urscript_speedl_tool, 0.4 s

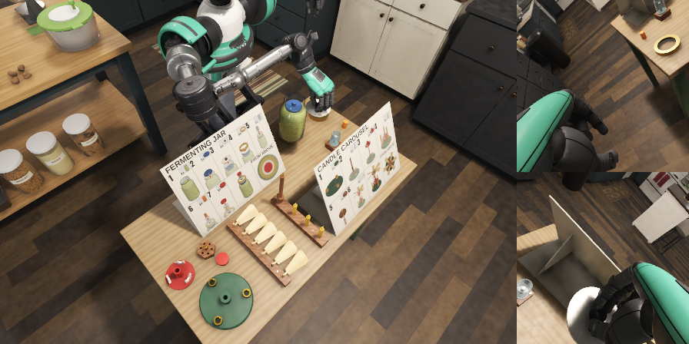R 197 727 779, 0 100 0, 85 0 -53, 15, tips 16 32 124, 21 62 126, 4 61 125, -12 56 122, -28 58 109. L 247 778 1442, -1 100 0, -67 0 74, 12, tips 15 -28 125, 15 -66 126, 6 -43 74, -10 -40 66, -21 -39 59. Base. Camera 1040, -1 82 57, 100 1 0

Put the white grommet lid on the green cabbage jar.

speedl(in_tool([0.032, -0.047, 0.011, 0.00, 0.00, 0.00]), a=5) # right
rq_move(254) # right
set_thumb([0.000, 0.000, 0.000]) # right
set_index([0.000, 0.000, 0.000]) # right
set_middle([0.000, 0.000, 0.000]) # right
set_ring([0.000, 0.000, 0.000]) # right
set_little([0.000, 0.000, 0.000]) # right
speedl(in_tool([0.000, 0.000, 0.000, 0.00, 0.00, 0.00]), a=5) # left
rq_move(223) # left
set_thumb([0.000, 0.000, 0.000]) # left
set_index([0.000, 0.000, 0.000]) # left
set_middle([0.000, 0.000, 0.000]) # left
set_ring([0.000, 0.000, 0.000]) # left
set_little([0.000, 0.000, 0.000]) # left
set_base([0.000, 0.000, 0.000])
